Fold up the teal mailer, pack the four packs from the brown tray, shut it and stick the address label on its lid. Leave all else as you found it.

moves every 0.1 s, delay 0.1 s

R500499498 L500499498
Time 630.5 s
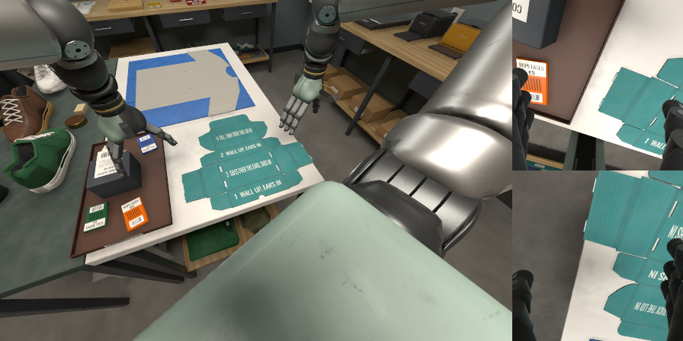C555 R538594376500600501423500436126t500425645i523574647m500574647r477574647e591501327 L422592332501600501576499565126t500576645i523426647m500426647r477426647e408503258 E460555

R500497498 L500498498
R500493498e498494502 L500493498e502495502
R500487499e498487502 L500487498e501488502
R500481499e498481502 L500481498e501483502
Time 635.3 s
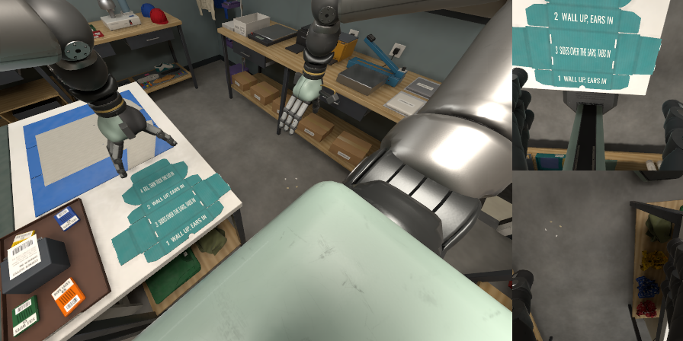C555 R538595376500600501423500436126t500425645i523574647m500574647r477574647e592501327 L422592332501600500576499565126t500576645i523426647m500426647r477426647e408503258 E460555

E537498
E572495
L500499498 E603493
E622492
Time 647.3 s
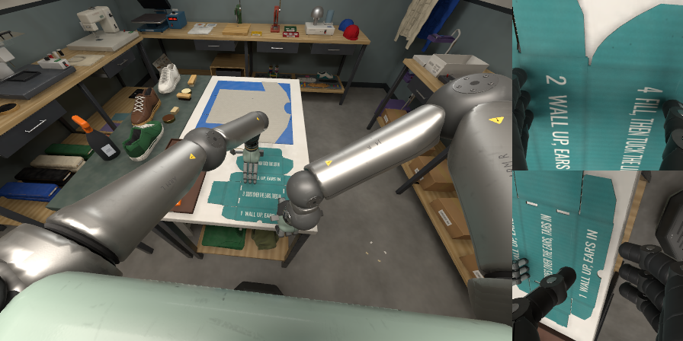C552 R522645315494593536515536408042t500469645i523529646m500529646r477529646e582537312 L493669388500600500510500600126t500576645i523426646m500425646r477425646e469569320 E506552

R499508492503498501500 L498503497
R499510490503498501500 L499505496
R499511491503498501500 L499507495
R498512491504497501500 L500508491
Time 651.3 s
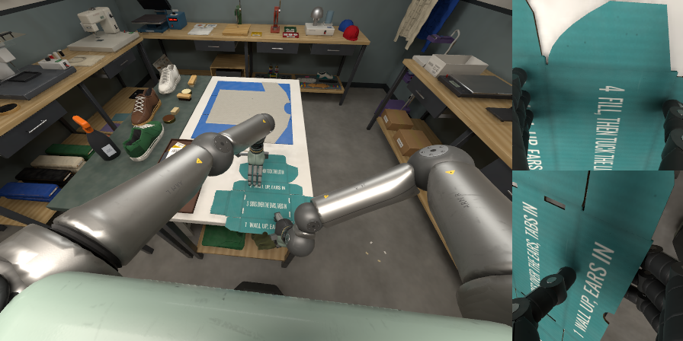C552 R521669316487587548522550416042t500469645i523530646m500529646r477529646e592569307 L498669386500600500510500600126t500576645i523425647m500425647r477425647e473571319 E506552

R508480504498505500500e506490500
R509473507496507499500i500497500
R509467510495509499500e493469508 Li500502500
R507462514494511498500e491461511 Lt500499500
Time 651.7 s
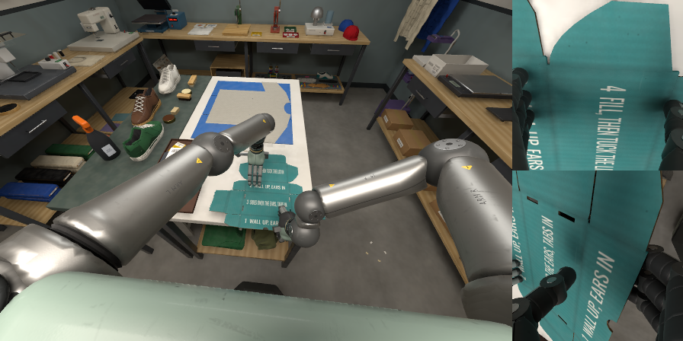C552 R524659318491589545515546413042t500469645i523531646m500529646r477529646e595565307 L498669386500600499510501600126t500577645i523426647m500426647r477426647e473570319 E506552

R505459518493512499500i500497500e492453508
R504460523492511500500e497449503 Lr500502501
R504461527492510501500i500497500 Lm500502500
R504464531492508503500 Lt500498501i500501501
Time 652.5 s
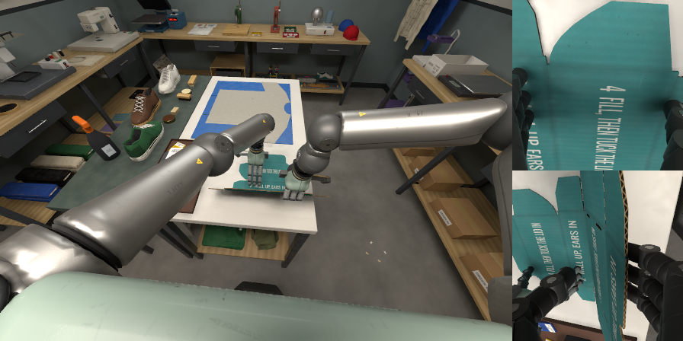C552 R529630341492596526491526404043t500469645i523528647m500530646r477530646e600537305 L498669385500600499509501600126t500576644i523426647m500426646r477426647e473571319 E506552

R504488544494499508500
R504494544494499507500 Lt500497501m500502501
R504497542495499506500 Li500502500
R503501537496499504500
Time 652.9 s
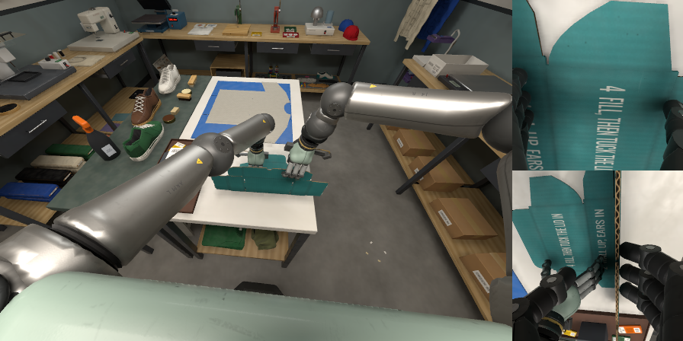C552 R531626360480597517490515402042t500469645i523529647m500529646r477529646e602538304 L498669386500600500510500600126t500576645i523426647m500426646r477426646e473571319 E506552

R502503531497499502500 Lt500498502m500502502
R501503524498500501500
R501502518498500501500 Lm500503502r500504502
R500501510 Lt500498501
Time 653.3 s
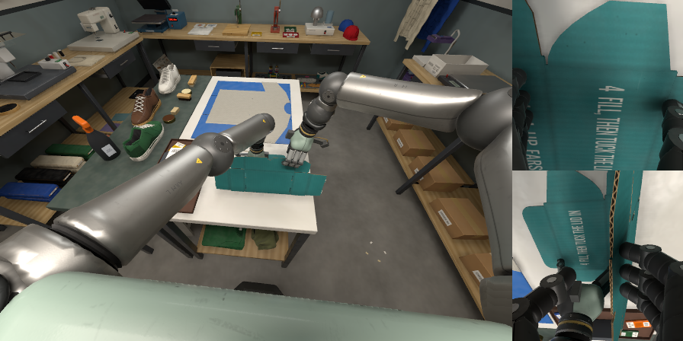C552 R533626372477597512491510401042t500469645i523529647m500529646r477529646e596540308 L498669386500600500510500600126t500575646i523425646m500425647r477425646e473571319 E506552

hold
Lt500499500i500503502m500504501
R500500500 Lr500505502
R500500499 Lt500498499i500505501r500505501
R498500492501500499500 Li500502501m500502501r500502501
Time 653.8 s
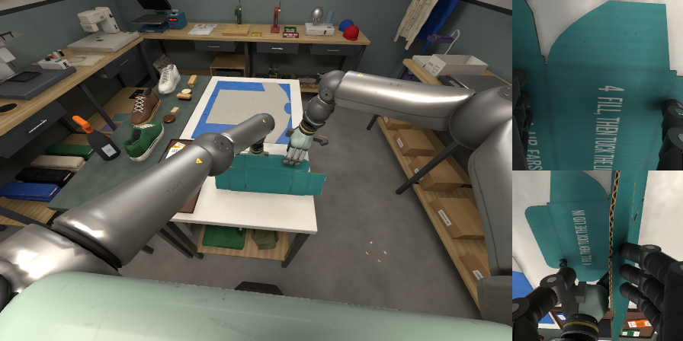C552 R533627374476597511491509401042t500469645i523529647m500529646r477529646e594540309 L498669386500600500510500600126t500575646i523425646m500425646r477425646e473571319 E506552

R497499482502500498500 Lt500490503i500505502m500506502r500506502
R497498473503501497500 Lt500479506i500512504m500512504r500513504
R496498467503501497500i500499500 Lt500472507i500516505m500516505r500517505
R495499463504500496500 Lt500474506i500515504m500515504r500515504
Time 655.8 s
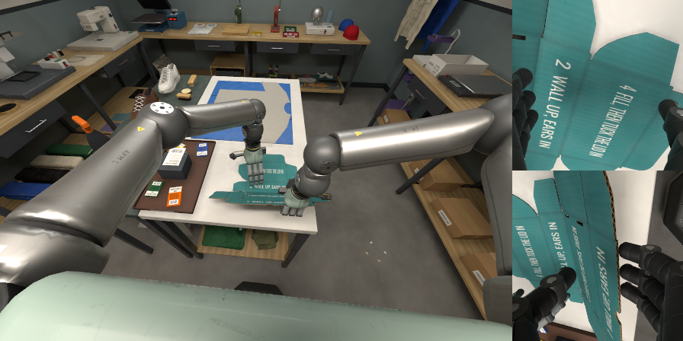C552 R528635328495595531492531405042t500469645i523529646m500529646r477529646e599541306 L495657377500600500479500598124t500572645i523430647m500430647r477430647e449558327 E506552

R501500497500500500500 L500498498500498500500
R497512471504499497500e482497509 L492492480500477500500e472495504
R494520460507497494500e469497515 L485490471501467500500e462492504
R494524462509495494500e466508516 L484491469501465500500e467490502
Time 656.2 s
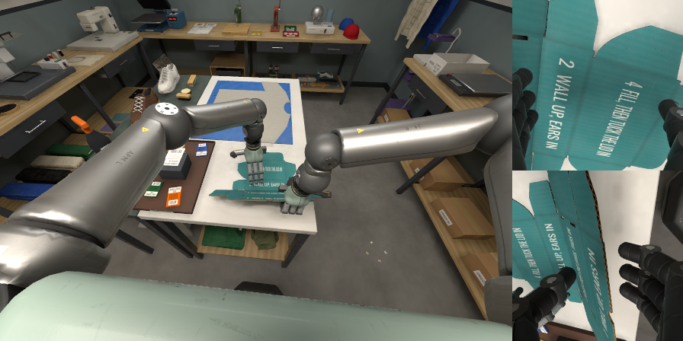C552 R527636326495595531492530405042t500469645i523529646m500529646r477529646e597539306 L494656377500600500476500597124t500572645i523430647m500430647r477430647e447557326 E506552

R498530466508492495500 L486494470500464499500e471491501
R501533471507490497500 L489498471499464500500e475496498
R499536477507488499500 L490501471499464500500e477498498
R494537483506487501500e505545495 L490504470500465500500e480500497
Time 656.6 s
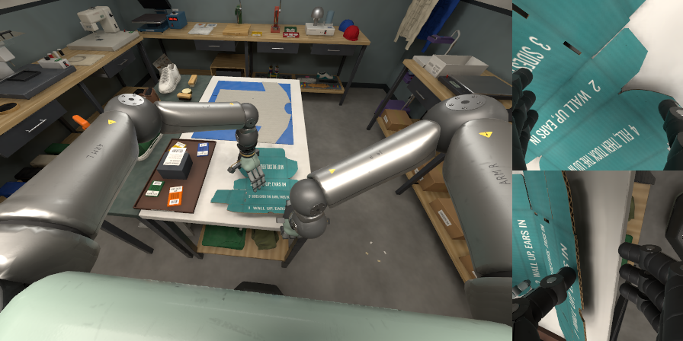C552 R528648313497591542505542409042t500469645i523529646m500529646r477529646e586547312 L490654365501600500430500572124t500572645i523430647m500430647r477430647e434554328 E506552

R487536490505489501500e511544492 L488504470500465500500e478505497
R484531498504492501500e508532492 L489506472500467500500
R487525504503494500500 L490517476499472500500
R492519508502496500500 L492527483499480500500
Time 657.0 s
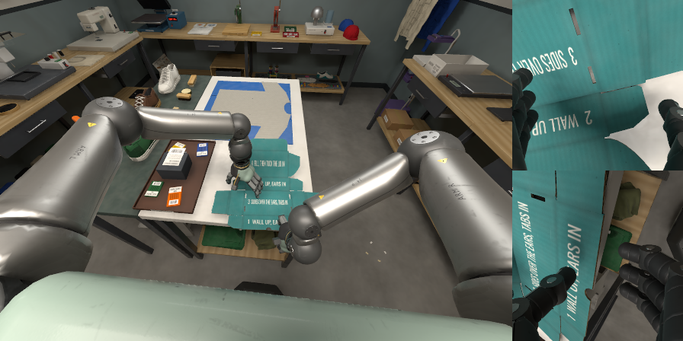C552 R522664309490587548519549415042t500469645i523529646m500529646r477529646e586564311 L485656353500600501404500528124t500572645i523430647m500430647r477430647e423555326 E506552

R496513511e510504495 L497529491500489500500
R500508509e511502495 L500526497
R501503504e508500497 L501520498
Re504499499 L500513498
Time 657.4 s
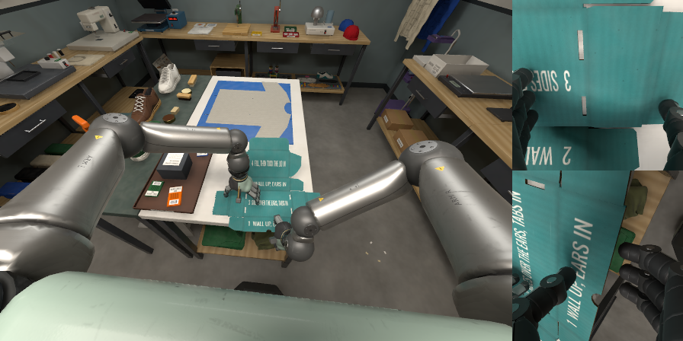C552 R521670313488587549522550416042t500469645i523529646m500529646r477529646e589568309 L484667348500600500400500509124t500572645i523430647m500430647r477430647e423564324 E506552

L499511498
hold
R500500502
L498511498500500501500
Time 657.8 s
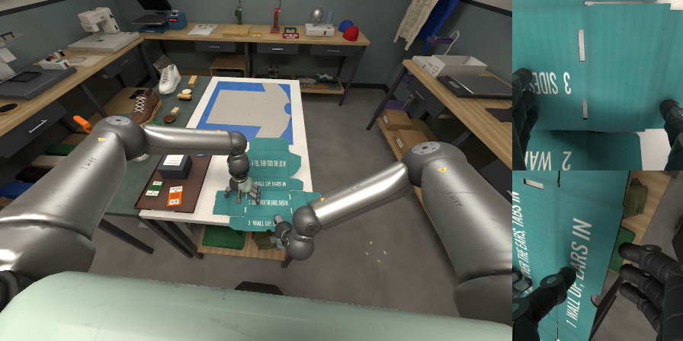C552 R521671314488586549522550416042t500469645i523529646m500529646r477529646e590568310 L484669350501600500400501509125t500573644i523430647m500430647r477430646e423565326 E506552

R501499501 Lt500498501
R504498504500498500500e512496497
R508496509499497500500e521493493 Lm500499500
R512492513498499500500e522491491
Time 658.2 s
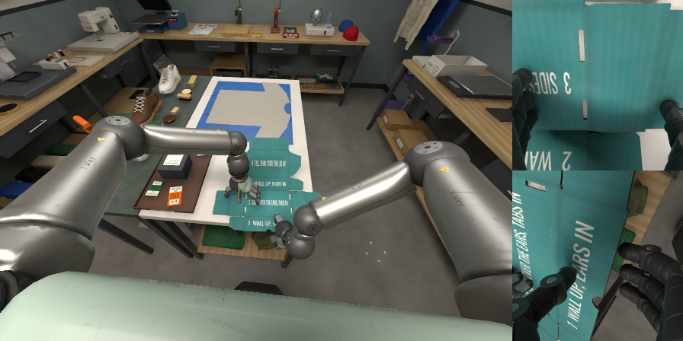C552 R522671315487587548523550417042t500469645i523529646m500529646r477529646e592567309 L484669350501600500400501509125t500573644i523430647m500430647r477430646e423564325 E506552

R512488514496503499500e513489496
R508483515492509499500 Lt500497501
R505478519489514498500
R501477523488517497500i500493499
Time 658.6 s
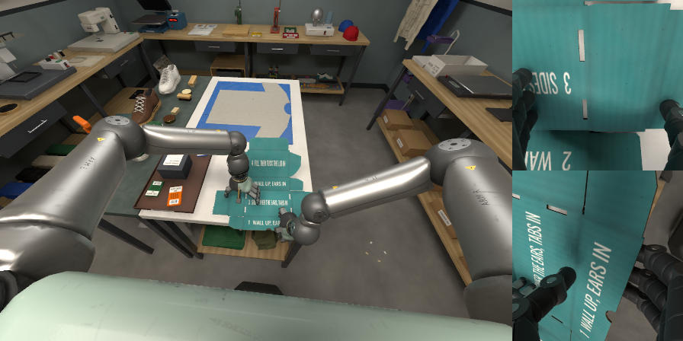C552 R526666320490590543519544412044t500469645i523535647m500531647r477529646e597563307 L484669350501600500400501509125t500573645i523430647m500430647r477430646e422564326 E506552

R497479526487517497500i500492499m500496500r500498500
R496484528486513498500i500492499m500495500
R497489530486508499500i500491499m500494500r500496500
R499497530487504500500m500494499 Lt500497502
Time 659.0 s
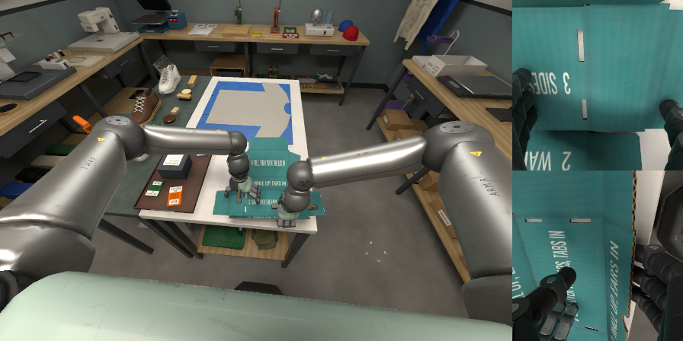C552 R526659328500596528501528404045t500469645i523533647m500532647r477532647e591556311 L484669350501600500400501508125t500572644i523430646m500430647r477430646e423565325 E506552

R499503528488501501500i500492499m500494499r500495500
R499507523490500501500 Lr500500501
R499509518492500500500m500495499r500495499
R499508513494501500500 Lt500497501
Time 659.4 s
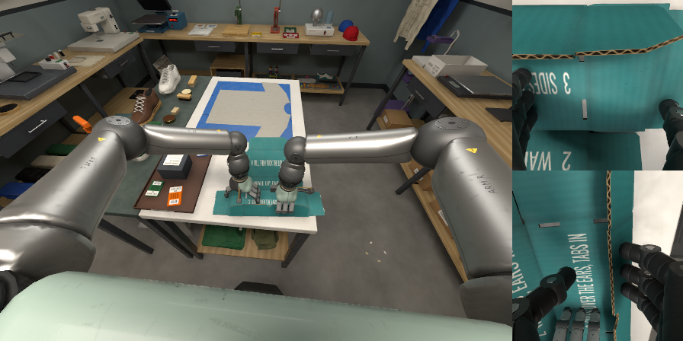C552 R526660339500600507497507400043t500469645i523529647m500529647r477530647e587556312 L484669350501600500400501508125t500572645i523430646m500430647r477430647e423564325 E506552

R499506509496500500500
R499503506 Lt500496501
R499501503501501500500
R499496495506501500500 Lr500501500
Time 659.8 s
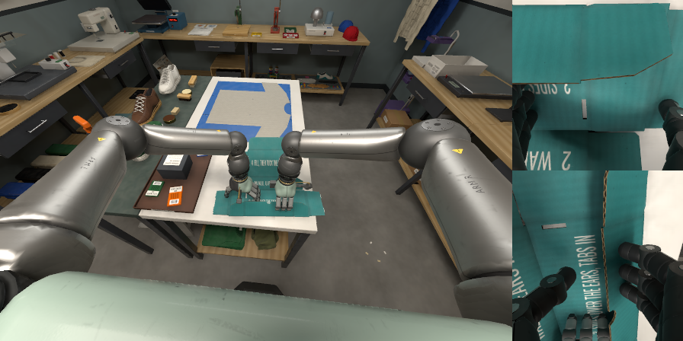C552 R526662343500600499497499400042t500469645i523529647m500529647r477530647e584557314 L484669350501600501400501508125t500572645i523430646m500430647r477430647e423565326 E506552

R499491485511500500500
R499490473515500499500i500496499e515491496 Li500501500m500501500
R502493467516500499500i500498499 Lr500501500
R515495471513500500500i500500499m500501500r500501500
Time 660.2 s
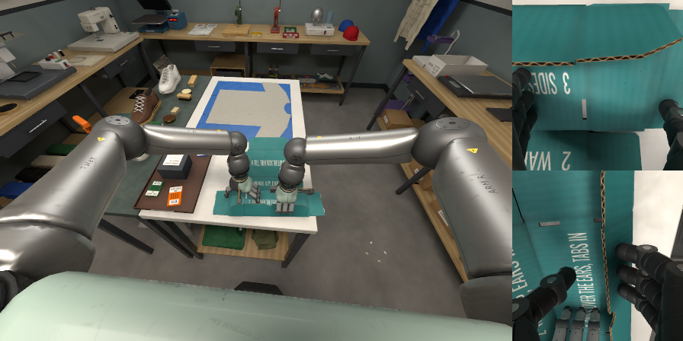C552 R526658336501599513496513401039t500469645i523525646m500526646r477527646e588555312 L484668350501600501400501508125t500572645i523429646m500430646r477430647e422564325 E506552

R531496480508500500500i500501500m500503501r500502501 Lt500496501
R541496489504500500500i500503501
R545496494i500504501r500502500 Li500502501r500502500
R544495497m500501500
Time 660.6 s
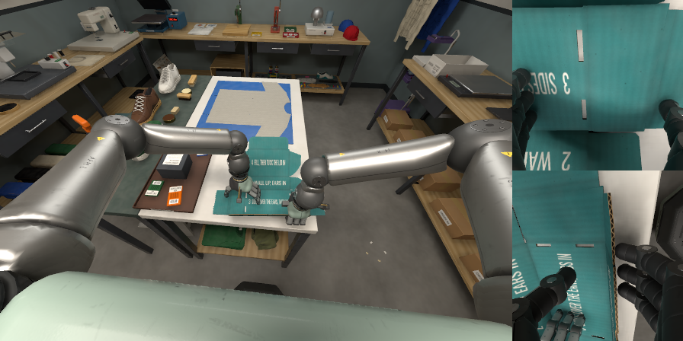C552 R538656327501596527497527404041t500469645i523526646m500528647r477528647e602553306 L484668350501600501400501508125t500572645i523429646m500429646r477429646e423564325 E506552

R540495498 Lm500501501
R535496497e531492474 Lm500501501r500502501
R528497498 Lt500495502
R516498499 Li500502501
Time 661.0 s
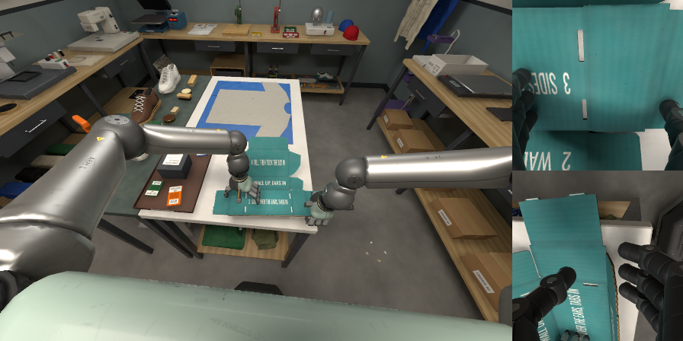C552 R555654326501596527497527404042t500469645i523528646m500529647r477529646e618551294 L484669350501600500400501508125t500572644i523430646m500430646r477430646e422564325 E506552

hold
Lm500501501r500501501
R499500501 Li500502501
R500500503499501501500i500501500m500501500r500501500
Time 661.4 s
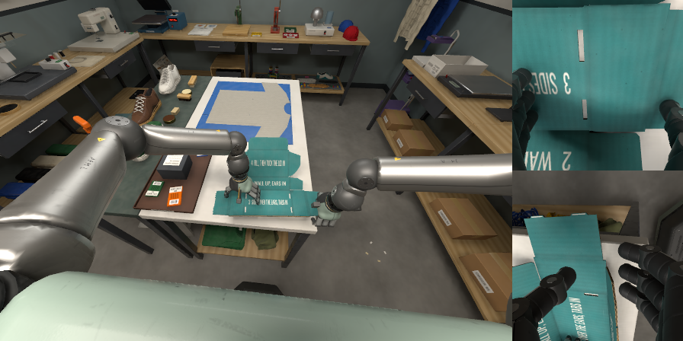C552 R559654326501596527497527404042t500469645i523528646m500529647r477529646e621550290 L484669350501600501400501508125t500572644i523430646m500430647r477430646e422565325 E506552

R500502511495503504500 Lt500494503
R500504521492505508500
R499505530489507512500 Li500502501
R500505536487509515500 Lt500494502m500501500
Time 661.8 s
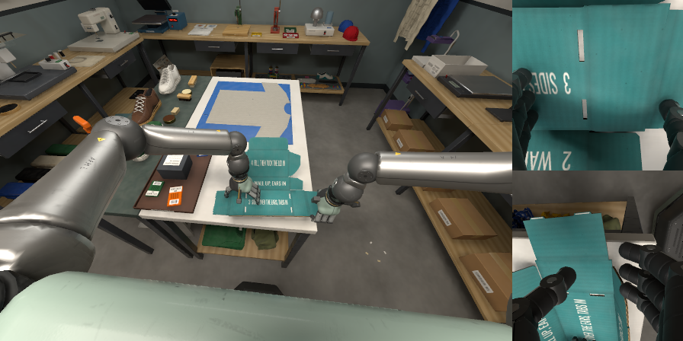C552 R560655330496598521491521403042t500469645i523529646m500529647r477530646e622551290 L484669350501600501400501508125t500572645i523430647m500430647r477430647e422565325 E506552

R500506542485510518500
R501507545483510519500
R500507543484510518500e473509525
R500507542485510517500
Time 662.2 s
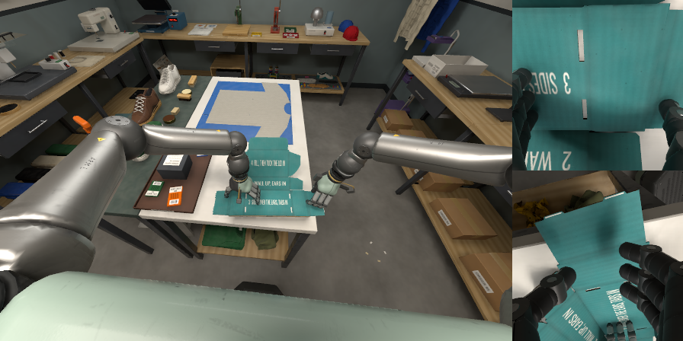C552 R559658347473596501476494403042t500469645i523529646m500529647r477530646e618555293 L484669350501600501400501508124t500572645i523430647m500430647r477430647e422565325 E506552

R495510537488508514500
R489515531491507511500 Lt500493501
R480512521495504506500
R474505509
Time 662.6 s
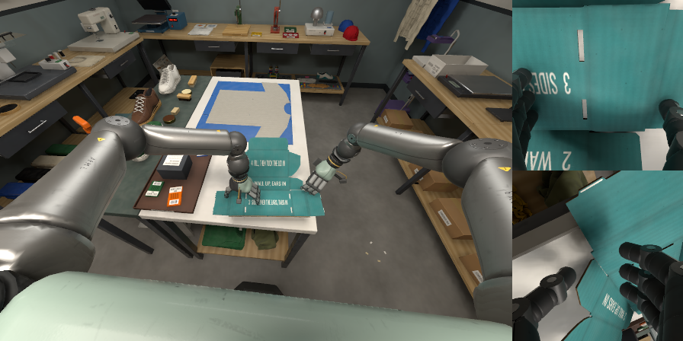C552 R557663362452587488468470410042t500469645i523529646m500529647r477530646e601562305 L484669349501600501400501508125t500572645i523430647m500430647r477430647e422565325 E506552

R479500495501501500500 Lt500493502m500502501r500501500
R490497483503503500500 Li500503501
R496493478506504500500 Lt500493503
R495489479508504500500
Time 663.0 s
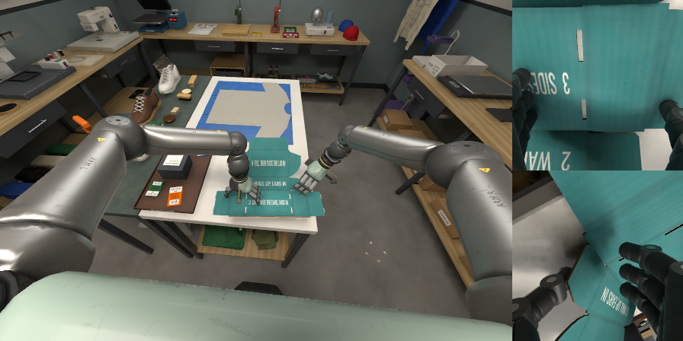C552 R549664361450586489466470411043t500469645i523529646m500529647r477530646e602564304 L484669349501600500400501508125t500572644i523429646m500429646r477430646e423565325 E506552

R490488481508504500500
R486489483508505500500
R481490486506504500500
R479491491504502500500t500501499 Lt500492503
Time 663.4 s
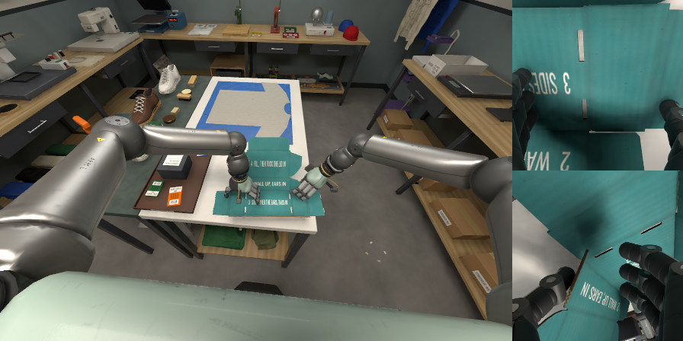C552 R545659354451587503460481410043t500468645i523529646m500529647r477530646e616563294 L483669349501600500400501508125t500572645i523430647m500430647r477430646e422565325 E506552

R477494496503501501500
R476497500
R476501502500500500500
R477503505e484501514 Li500504502
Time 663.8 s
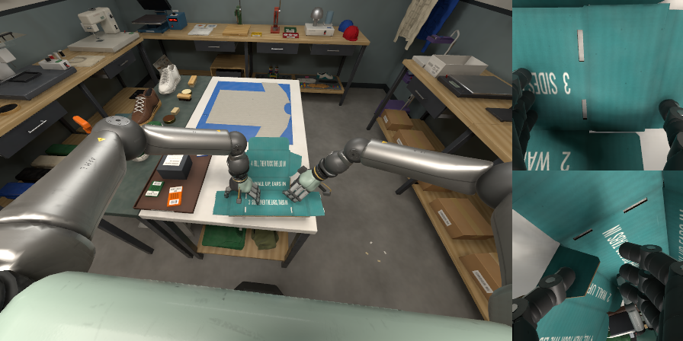C552 R536657352450586508458485411043t500468645i523529646m500529647r477530646e616564293 L484669350501600500400501508125t500572645i523430647m500430647r477430646e422565325 E506552

R481506507
R484507508t500501500 Lr500501501
R489507507 Li500504501
R492507506
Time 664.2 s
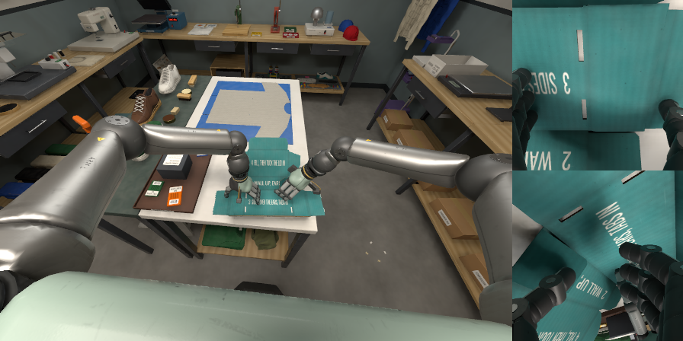C552 R528658354450587508458484411043t500469644i523529646m500529647r477530646e610565298 L484669350501600500400501508124t500572645i523429647m500430647r477430646e422564325 E506552

R500502501
R510494494 Lm500503500
R521490491 Lt500492502
R529491490t500499500
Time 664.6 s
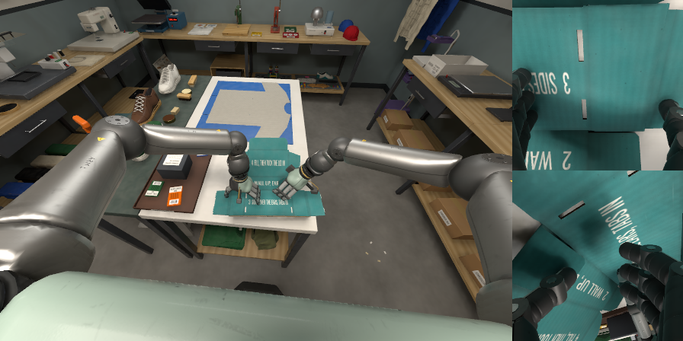C552 R528659354450586508458484411042t500470644i523529646m500529647r477530646e610566298 L484669349501600501400501508124t500572645i523430647m500430647r477430647e423564325 E506552

R536493490499500500500 Lm500502501
R540495489498499500500 Li500505501
R541497485498496497500
R539499481500493493500 Lt500491503
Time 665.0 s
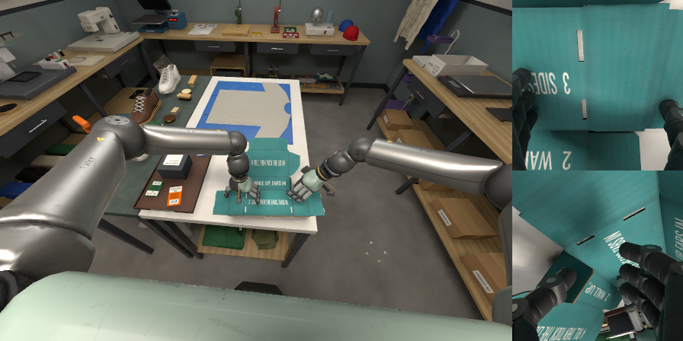C552 R543656350451587507458484411042t500469644i523529646m500529647r477530646e620562290 L484669350501600501400501508124t500572645i523429646m500431646r477430647e422564325 E506552

R536503478503490487500e511484490
R533509474506486481500 Lm500501501r500502500
R528512471507485479500 Li500504502
R522514467506487482500
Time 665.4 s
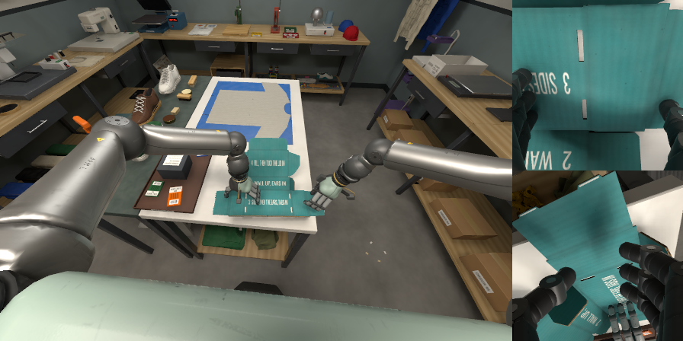C552 R559658340466594505470494405042t500469644i523529646m500529647r477530646e625557285 L483669350501600501400501508124t500572645i523430646m500431646r477430647e422565325 E506552

R509513467504492489500
R495512468501497495500
R482509478
R475505492
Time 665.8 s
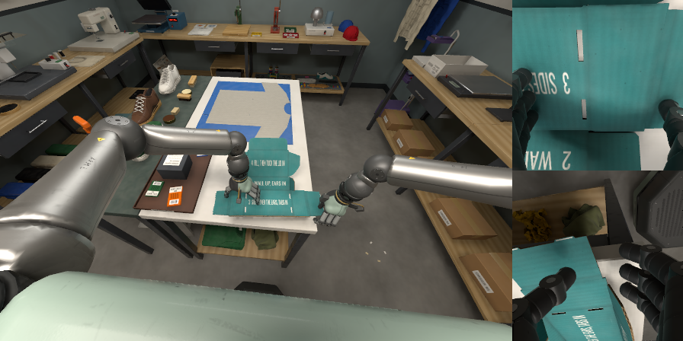C552 R565663328482598508482505402043t500469644i523529646m500529647r477530646e628557282 L483669350501600500400501508124t500572645i523430647m500430647r477431646e422565325 E506552

R480501507
R490500516e488498515 Lr500500501
R497499521500500500500 Lm500501501
R498499523
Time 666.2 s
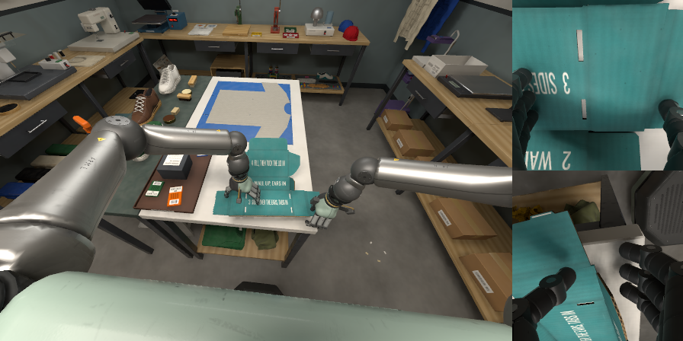C552 R557665327483598507482504402043t500469644i523529646m500529647r477530646e623558287 L484669350501600500400501508124t500572645i523430647m500430647r477430647e422564325 E506552

R495499523 Lr500501500
R492500522r500499500
R487500520r500498500
R483500516r500497500 Lm500501500
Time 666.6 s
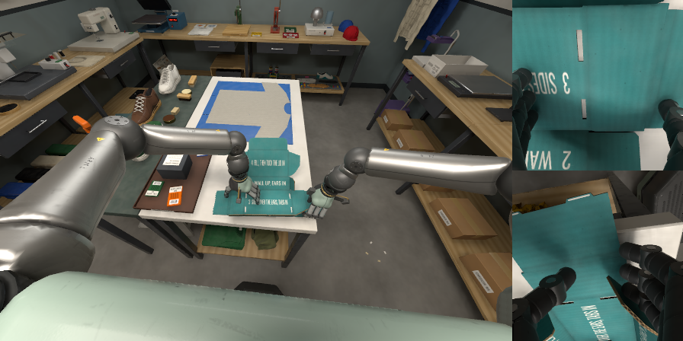C552 R555664336483598507483504402043t500469644i523529646m500529647r477531647e618558293 L483669350501600501400501508123t500572645i523430647m500430647r477430647e422564325 E506552

R480500511 Lm500501500
R477500506r500497500 Lm500501500
R476500502 Lm500500501
R476499497r500498500
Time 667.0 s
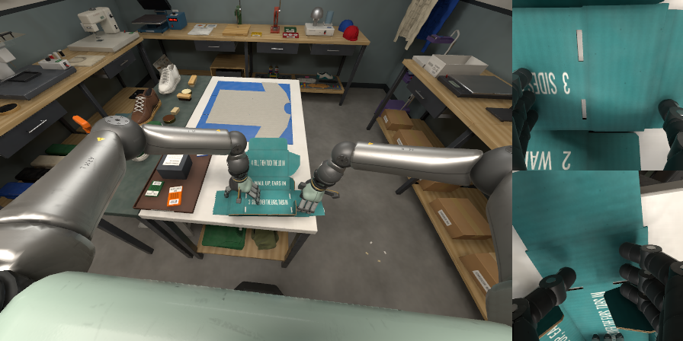C552 R547664342483598507483504402043t500469644i523529646m500529647r477530647e612559298 L483669350501600500400501508124t500572645i523430647m500430647r477430647e422564325 E506552

R480500494 Lm500500501
R483500492 Lt500492503m500501500r500501500
R487500492r500501500 Lm500500499r500501500
R490500493e494500504 Li500505501r500499500
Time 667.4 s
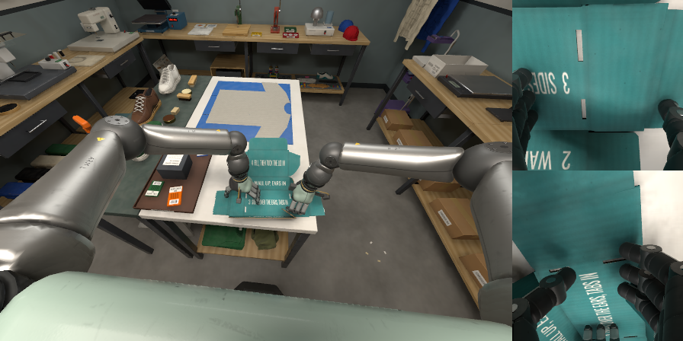C552 R538664340483598507483504402043t500469644i523529646m500529647r477527647e607561301 L484669350501600501400501508124t500571645i523430647m500430647r477430647e422564325 E506552

R498500498r500502500e498497502 Lr500499500
R507500504
R513496508r500503500 Lt500493502
R515490509
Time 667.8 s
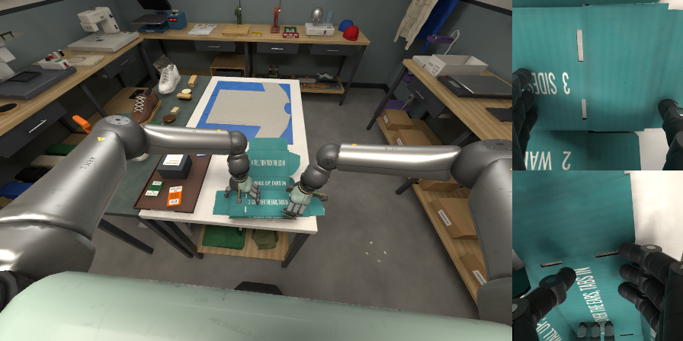C552 R537664339483598508482505402043t500469644i523529646m500529647r477528647e607560302 L484669350501600500400501508124t500571645i523430646m500430646r477430646e423564325 E506552

R514481507 Lm500500501
R511474504 Lr500500501
R509471502
R508473502r500499500
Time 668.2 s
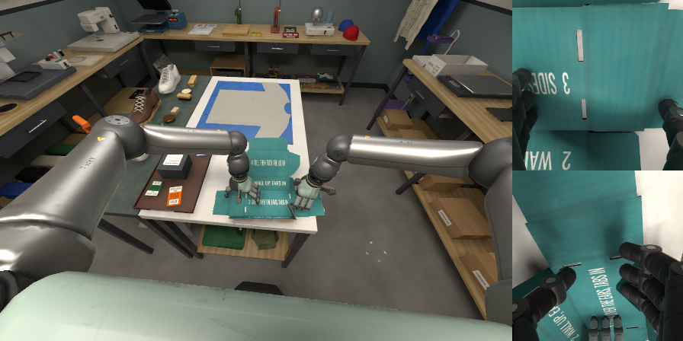C552 R543657342483598508482505402043t500469644i523529646m500529647r477530647e611555299 L483669350501600501400501508124t500571645i523430646m500430647r477430647e422564325 E506552

R509482502497507501500 Lt500494502
R510494499493518504500 Lm500501500r500501500
R512501499491526505500
R513503498490529506500
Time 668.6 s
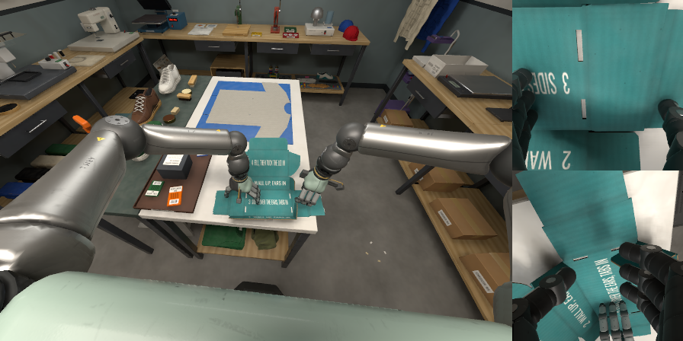C552 R547649342481598505470499405043t500469644i523529646m500529647r477529647e615552297 L484669350501600501400501508124t500571645i523430646m500430647r477430647e422564325 E506552

R513503497489530506500e511506489 Li500504502
R512502498489529506500e510505489 Lt500494502
R512503498489529507500e511507488
R513503498489530507500
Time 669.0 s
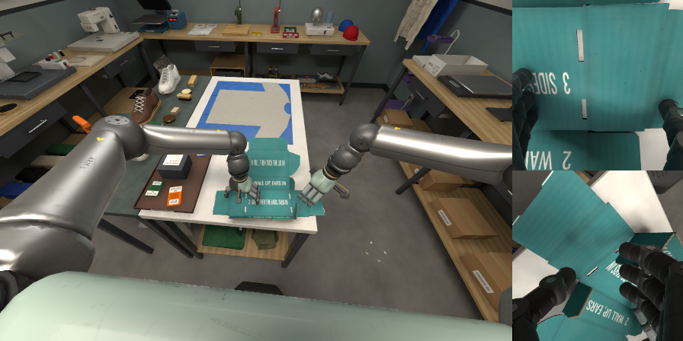C552 R552650341473596500433481428043t500469644i523529646m500529647r477529647e619555292 L484669350501600501400501508124t500572645i523431647m500430647r477430647e422564325 E506552

R513503497489530506500
R513502498489530506500 Lr500500499
R514504498489529507500 Li500503502
R515505499490528508500
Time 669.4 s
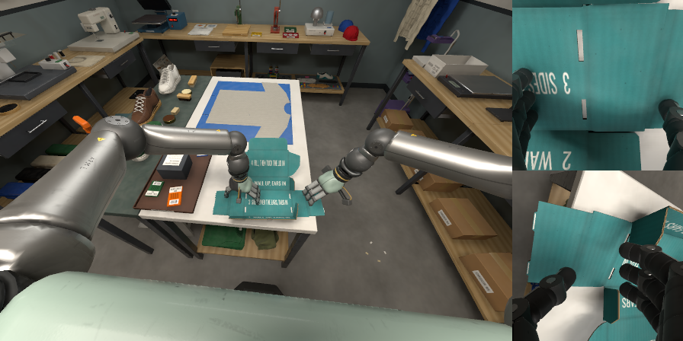C552 R558651340463593499412465468043t500469644i523529646m500529647r477529647e625559285 L483669350501600500400501508124t500572645i523431647m500430647r477430647e422564325 E506552

R511504499493519506500
R505502500 Lt500495502i500503501r500500501
hold
R498499500500500500500
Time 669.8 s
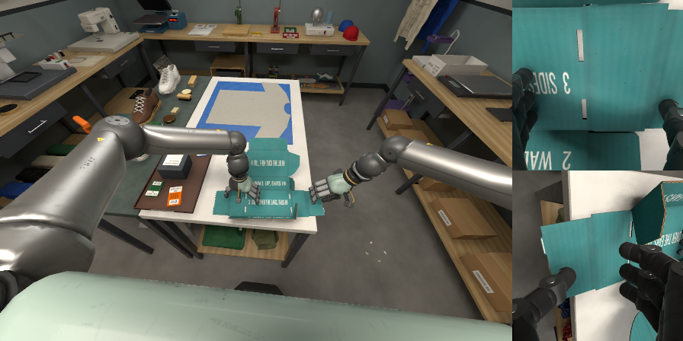C552 R563653340455589501411455498043t500469644i523529646m500529647r477529647e629562279 L483669350501600500400501509124t500572645i523431647m500430647r477430646e422564325 E506552

R498499500
R500500500 Li500502501
R508506503500502505500
R520514507499504511500
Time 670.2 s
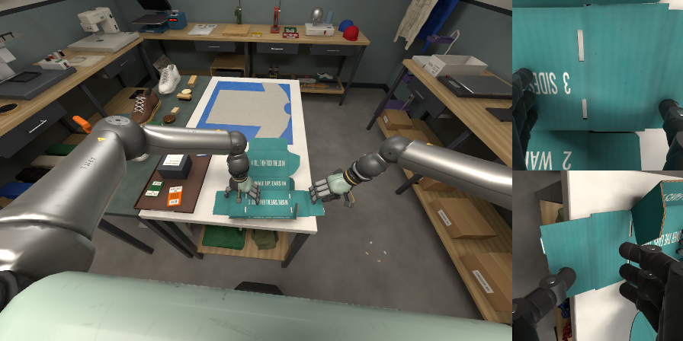C552 R563653340455589501411455498043t500469644i523529646m500529647r477529647e629562279 L484669350501600500400501509124t500572645i523431647m500430647r477430647e422564325 E506552

R525518508499503513500 Lt500495501m500499500
R521515507500501512500 Li500502500
R512509504500500507500 Li500501500
hold
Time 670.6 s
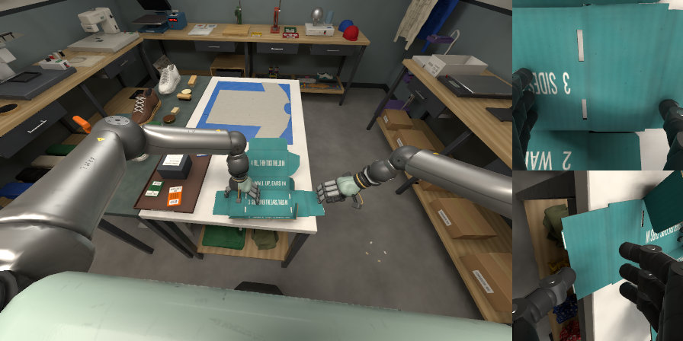C552 R571659343440580502420440502043t500469644i523529646m500529647r477529647e630566276 L483669350501600500400501509124t500572645i523431647m500430647r477430647e422564325 E506552

R499500501 Li500501501
Lr500501500
Li500501501
R498507500
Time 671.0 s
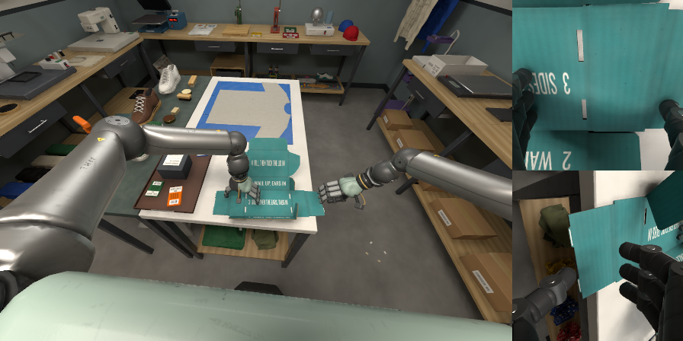C552 R573660343439579501421439501043t500469644i523529646m500529647r477529647e630567276 L484669350501600500400501509125t500572644i523430646m500430647r477430647e422564325 E506552

R496517501 Lm500501500
R491523501500500501500 Lt500495502
R486522501
R481514501
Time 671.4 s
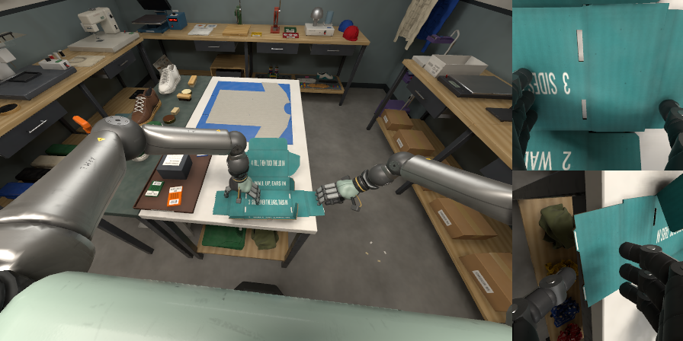C552 R571666344438579501421438501043t500469644i523529646m500529647r477529647e627570278 L483669350501600500400501509125t500572644i523430647m500430646r477430646e422564325 E506552

R480505500e495503506 Li500500501
R484494500 Lt500494503
R492485500 Lm500500501
R494477501500500499500
